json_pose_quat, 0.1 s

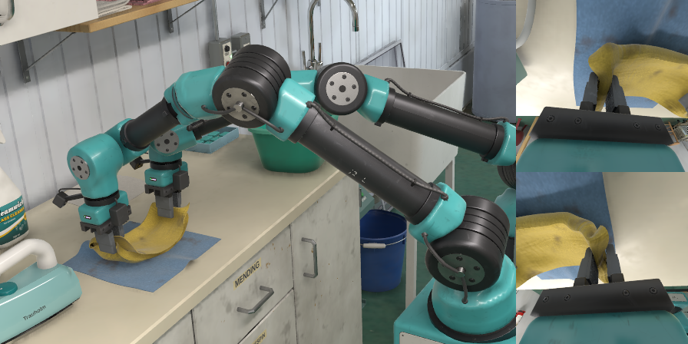R 689 245 958, 0 7 -100, 7 -99 -7, 16. L 686 429 959, 1 -7 -100, 6 -100 7, 16. Camera -382 1383 1635, 54 -76 -36, -83 -56 -7
{"right": {"position": [0.689, 0.245, 0.958], "rotation": [0.035, -0.999, -0.037, -0.002], "gripper": 0.016}, "left": {"position": [0.686, 0.429, 0.959], "rotation": [0.035, 0.999, 0.030, 0.004], "gripper": 0.016}}

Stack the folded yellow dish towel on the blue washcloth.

{"right": {"position": [0.691, 0.254, 0.936], "rotation": [0.031, -0.999, -0.033, -0.002], "gripper": 0.008}, "left": {"position": [0.687, 0.439, 0.937], "rotation": [0.029, 0.999, 0.030, 0.004], "gripper": 0.009}}
